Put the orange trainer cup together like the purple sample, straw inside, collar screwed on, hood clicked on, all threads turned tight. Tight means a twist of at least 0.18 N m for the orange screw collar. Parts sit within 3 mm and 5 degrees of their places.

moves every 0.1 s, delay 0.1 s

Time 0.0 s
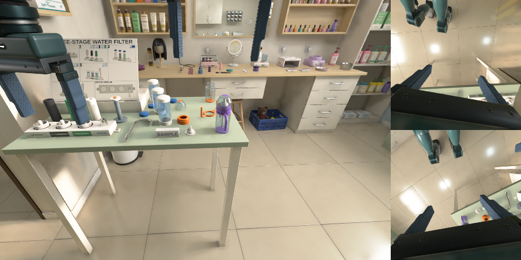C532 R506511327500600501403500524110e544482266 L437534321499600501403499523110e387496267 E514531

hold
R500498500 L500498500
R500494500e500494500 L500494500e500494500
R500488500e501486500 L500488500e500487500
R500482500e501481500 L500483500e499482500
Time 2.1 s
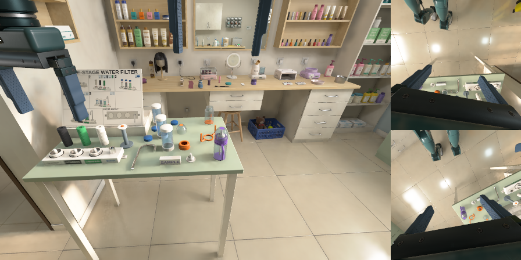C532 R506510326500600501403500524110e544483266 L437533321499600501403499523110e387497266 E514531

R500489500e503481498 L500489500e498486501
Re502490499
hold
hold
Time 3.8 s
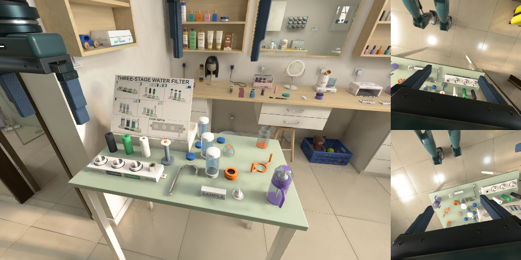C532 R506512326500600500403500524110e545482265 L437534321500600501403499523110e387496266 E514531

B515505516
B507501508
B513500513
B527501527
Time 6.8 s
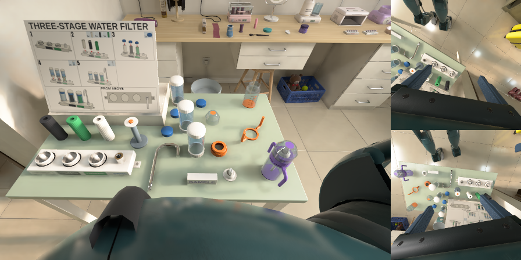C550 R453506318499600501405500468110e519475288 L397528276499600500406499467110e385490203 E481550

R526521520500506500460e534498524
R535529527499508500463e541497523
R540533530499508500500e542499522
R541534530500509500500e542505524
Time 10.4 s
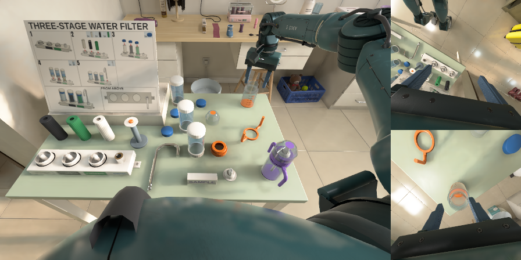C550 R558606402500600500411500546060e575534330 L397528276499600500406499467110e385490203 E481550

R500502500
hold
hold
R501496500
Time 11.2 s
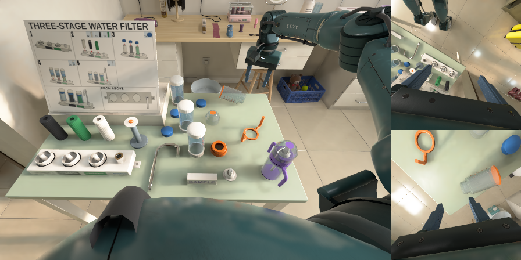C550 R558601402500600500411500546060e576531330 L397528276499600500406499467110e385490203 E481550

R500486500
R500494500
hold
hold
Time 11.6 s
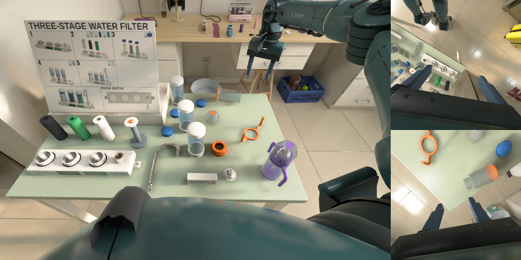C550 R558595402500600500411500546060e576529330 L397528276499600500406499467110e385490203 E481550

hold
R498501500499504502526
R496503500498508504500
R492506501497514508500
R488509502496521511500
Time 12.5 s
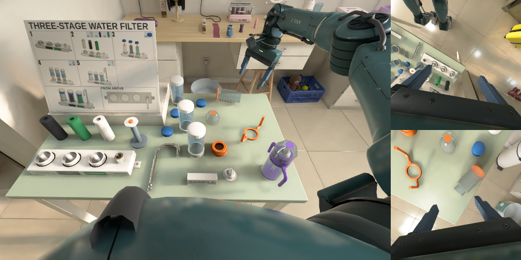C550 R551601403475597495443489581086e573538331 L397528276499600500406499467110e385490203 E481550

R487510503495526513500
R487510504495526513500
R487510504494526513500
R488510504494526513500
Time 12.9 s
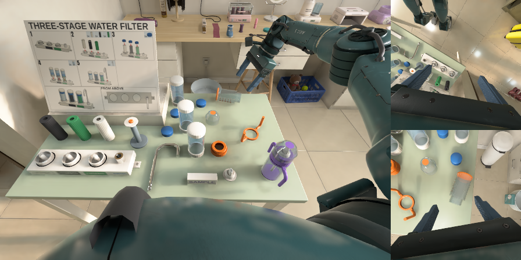C550 R545605404454589501482489598086e578542329 L397528276499600500406499467110e385490203 E481550

R488509503495525513500
R490508503495523512500
R493506503496517509500
R495504502498510506500
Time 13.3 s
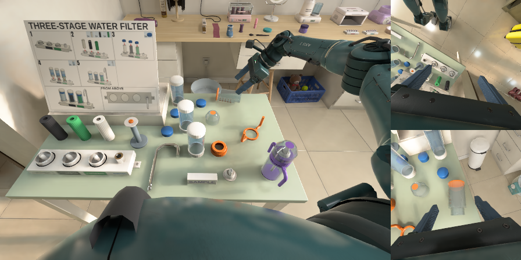C550 R541609405441580513519498598086e585545326 L397528276499600500406499467110e385490203 E481550

R497501501499505503500
hold
hold
hold
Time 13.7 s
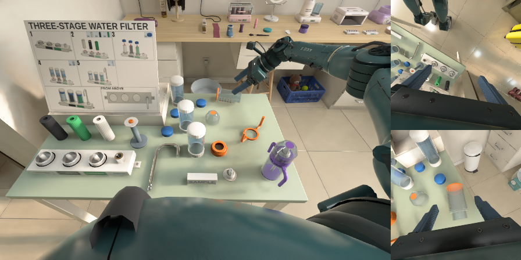C550 R540609406439578516526500597086e586546326 L397528276499600500406499467110e385490203 E481550

R499504500
R498509500
R496515500
R494520501500501500500
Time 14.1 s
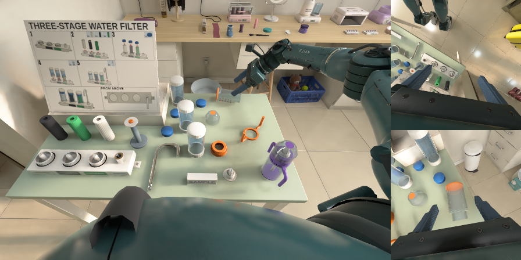C550 R539613406439578516526500597086e584548326 L397528276499600500406499467110e385490203 E481550

R493524501
R493525502
R494522502
R495516502501500500500
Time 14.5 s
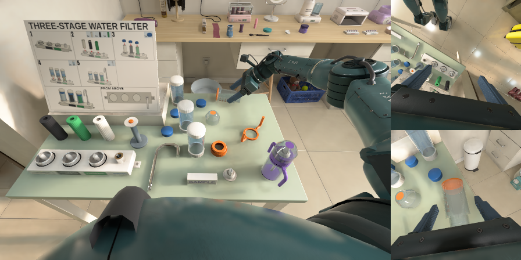C550 R536624406439578516526501596086e578554327 L397528276499600500406499467110e385490203 E481550

R497510501
R498505500
R500502500
hold
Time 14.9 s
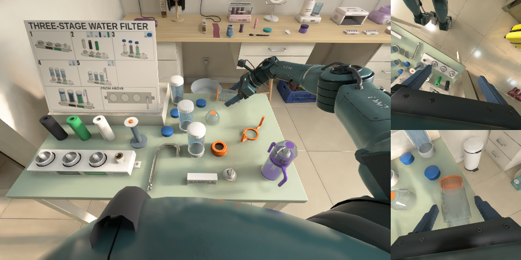C550 R535627407439578517527500596086e577556328 L397528276499600500406499467110e385490203 E481550

hold
R500500500500500500460
R500500500500500500460
R500500500500500500460
R500500500500500500460
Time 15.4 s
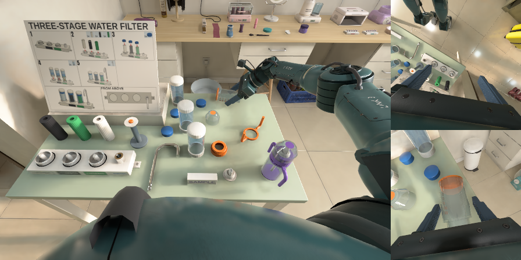C550 R535627407439578517527500596066e577556328 L397528276499600500406499467110e385490203 E481550

R500500500500500500460
R500500500500500500460
R500499500500500500490
R500495500500500500490
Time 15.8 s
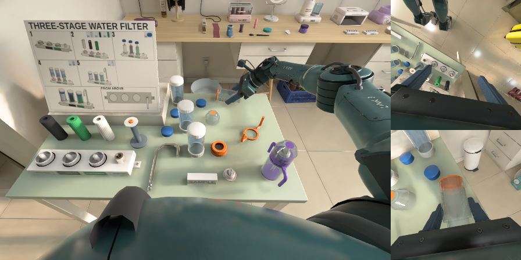C550 R535627406439578517527500596057e577556328 L397528276499600500406499467110e385490203 E481550

R500490500500500500490
R500481500
R500474499e512479500
R498470495499499498500e514473498
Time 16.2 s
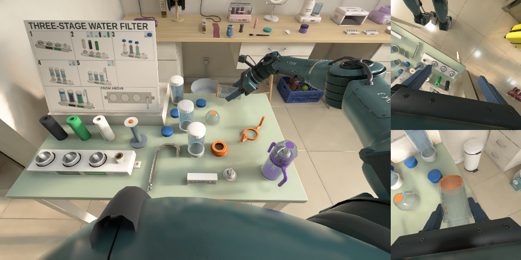C550 R535619406439578517526499596057e581551327 L397528276499600500406499467110e385490203 E481550

R494469489498498495500e515472497
R488471477497495490500
R482472466496492485500
R478472459496490482500
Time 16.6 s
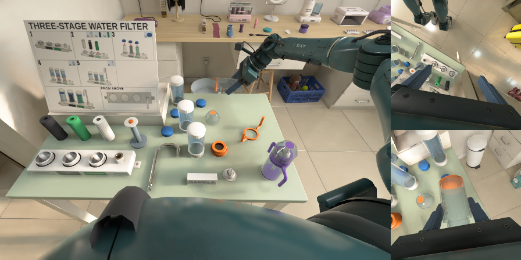C550 R529606397450586511519499598057e587536326 L397528276499600500406499467110e385490203 E481550

R477473456497489480500
R476473455498489478500
R476473455498489478500
R476472455499489478500e477471503
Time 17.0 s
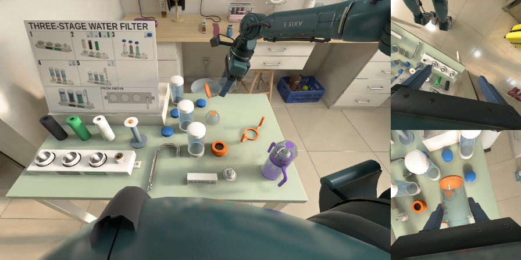C550 R519593378478598503503498600057e583520325 L397528276499600500406499467110e385490203 E481550

R475472455499489477500e470474504
R475475456500489477500e461471503
R474479455501489477500
R473486454503488476500
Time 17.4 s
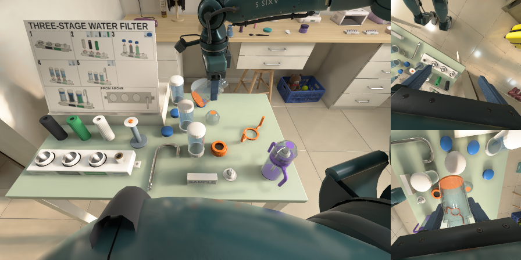C550 R508582358512599503486498599057e568507326 L397528276499600500406499467110e385490203 E481550

R472493454505488476500
R472496455505488477500
R472499455505488477500
R473508459506489479500
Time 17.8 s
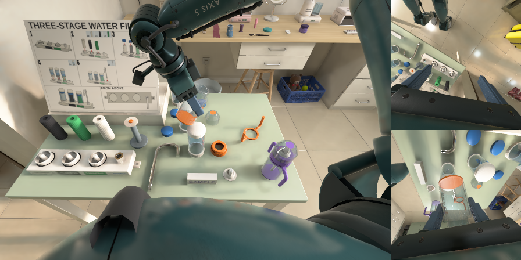C550 R496581337544588517467499594057e540500323 L398528276499600500406499467110e385490203 E481550

R475518463506490481500e433509484
R479531469506492484500e437520484
R482541474506493487500e445532486
R484546478505493489500e456548492
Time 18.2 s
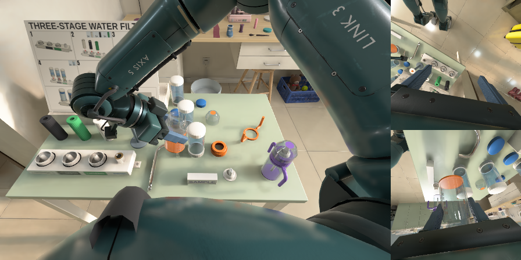C550 R485596321563570533454500589057e512510316 L397528276499600500406499467110e385490203 E481550

R485545481505494491500e468556496
R490540486503495494500e479550497
R494533492502497497500e490541499
R498522496501499499500e496527500
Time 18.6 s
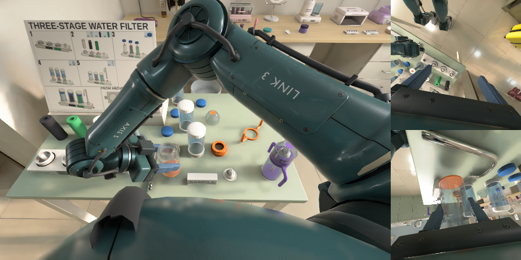C550 R481611316567563539449500586057e502531315 L397528276499600500406499467110e385490203 E481550

R500513499
hold
R500501500
hold
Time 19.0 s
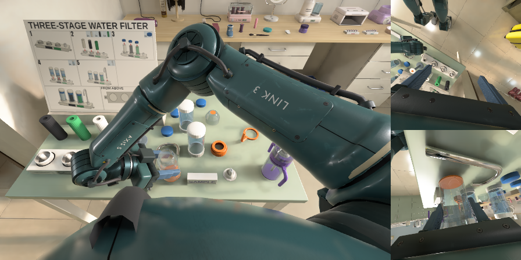C550 R481615315567563539449500586057e501535315 L397528276499600500406499467110e385490203 E481550

hold
R500501500
R500503500
R500504500
R500503500
R500503500
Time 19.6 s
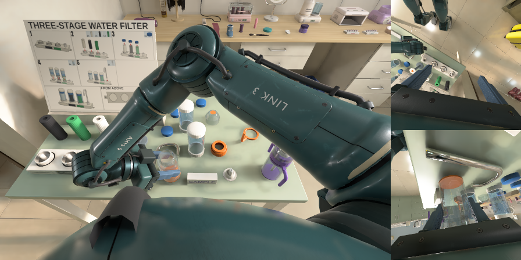C550 R481616315567563539449500586057e501535315 L397528276499600500406499467110e385490203 E481550

R500503500
R500503500
R500503500
R500503500
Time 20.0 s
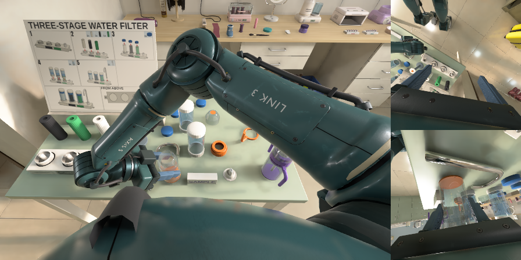C550 R481617315567563539449500586057e501536315 L397528276499600500406499467110e385490203 E481550

R500502500e501506502
R500500500e500501500
Re499497499
hold
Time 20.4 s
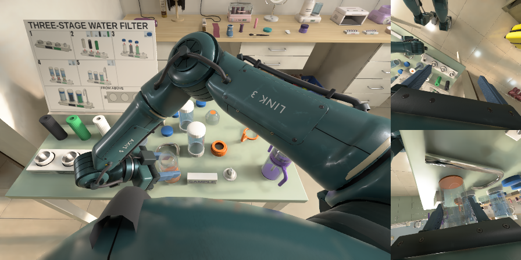C550 R481617315567563539449500586057e501536315 L397528276499600500406499467110e385490203 E481550

hold
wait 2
R500500500500500500523
hold
hold
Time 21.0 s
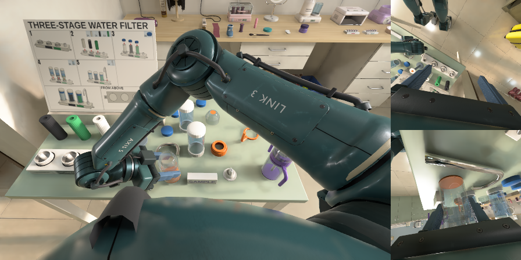C550 R481617315567563539449500586067e501536315 L397527276499600500406499467110e385490203 E481550

hold
hold
hold
R500494500
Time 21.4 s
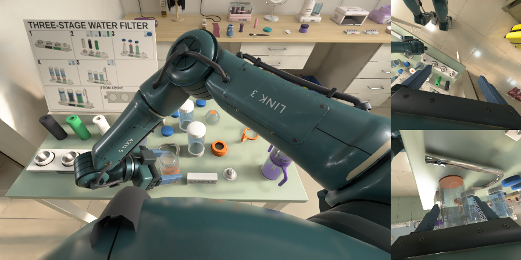C550 R481617315567563539449500586080e501536315 L397527276499600500406499467110e385490203 E481550

R500486500
R500476500
R500467500
R501462500
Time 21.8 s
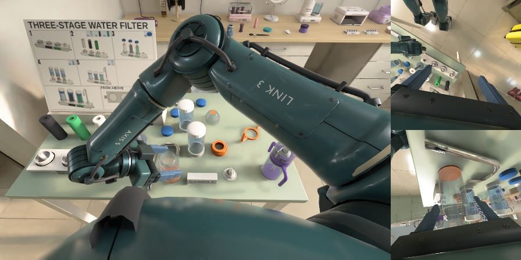C550 R481607315566563540449500586080e503529316 L397528276499600500406499467110e385490203 E481550

R505462502498500501500
R516469508496499505500
R527478515494498509500e543467518
R538487520491497512500e559470521
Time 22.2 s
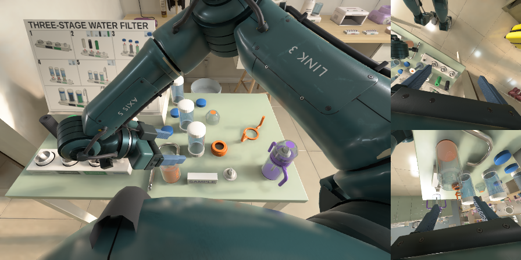C550 R488594319560570537447500585080e516516321 L397528276499600500406499467110e385490203 E481550

R544495523488497515500e575479522
R547501524487497516500e586489518
R548503524487497517500
R547504523488497517500
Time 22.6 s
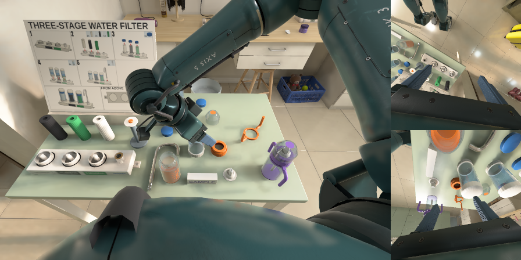C550 R508593330539588526442502581080e553510329 L397528275499600500406499467110e385490203 E481550

R546507523488496516500
R544513523488496516500
R542520522489497516500
R539526520490497514500
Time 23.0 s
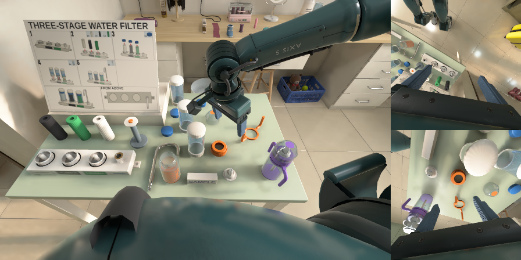C550 R528598341515598511437501577080e590519322 L397528276499600500406499467110e385490203 E481550

R534528518491497512500
R525522513493498509500
R516514508496499506500
R508507504
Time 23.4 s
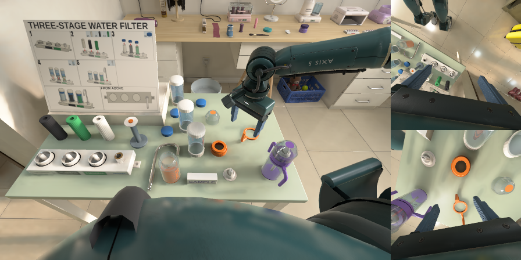C550 R540608348500600500434500575080e603528315 L397528276499600500406499467110e385490203 E481550

hold
hold
R499499500500500500500
hold
R500501500500500500460
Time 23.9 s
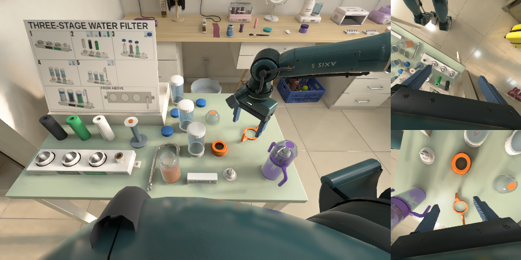C550 R540608348500600500434500575080e603528314 L397528276499600500406499467110e385490203 E481550

R501505501500500500460
R501509502500499500460
R501517502500499500461
R501523502500499500500
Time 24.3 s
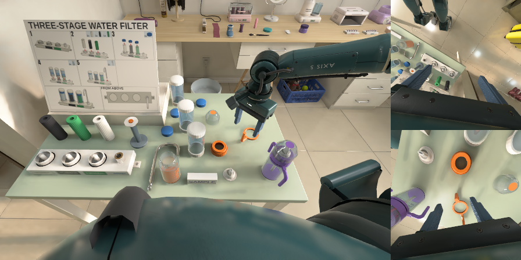C550 R540611348500600500433500575056e602529315 L397528276499600500406499467110e385490203 E481550

R501523502500499500500e497514504
R500519501e498514503
R500513500
R500506500
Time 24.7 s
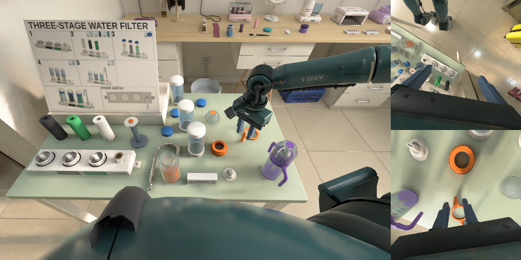C550 R541621349500600500433500574030e601535317 L397528276499600500406499467110e385490203 E481550

R500502500
hold
hold
R500500500500500500470 L500500500500500500466
hold
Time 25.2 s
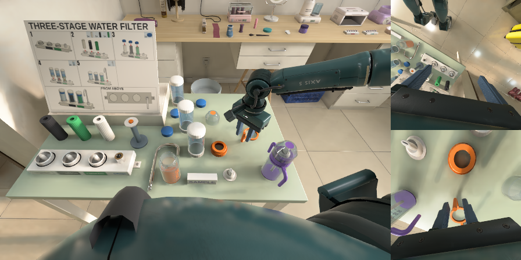C550 R541622349500600500433500574030e601535317 L397528276499600500406499467110e385490203 E481550

hold
hold
hold
hold
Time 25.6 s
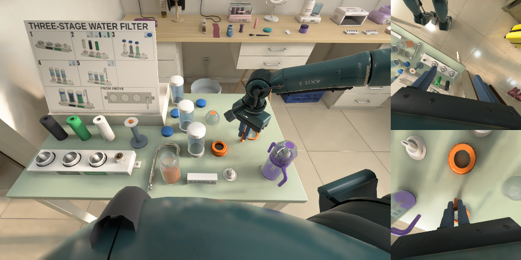C550 R541622349500600500433500574008e601535317 L397528276499600500406499467078e385490203 E481550

R500499500
R500493500
R500485500
R500474500
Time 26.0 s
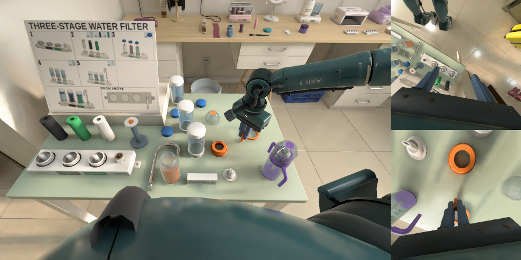C550 R541620349500600500433500574008e602534316 L397528275499600500406499467076e385490203 E481550

R500464500
R499459500
R499457500
R500456500e505486493
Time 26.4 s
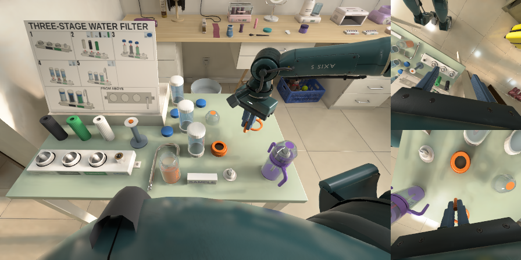C550 R541604349500600501433500574008e605529313 L397528276499600500406499467076e385490203 E481550

R500457500e502485495
R497458499498500500500e501488497
R493460498496501501500e496487501
R482465493490505504500
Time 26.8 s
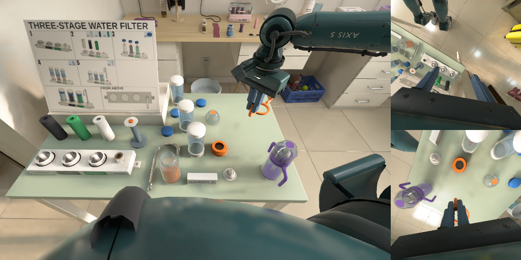C550 R539582348499600498433501574008e605523311 L397528276499600500406499467076e385490203 E481550

R469470488483508507500
R458475483478510509500 L502501501502500498500
R451477481474512510500 L506502503504501495500
R448478480473513511500e473498518 L513505506510503490500
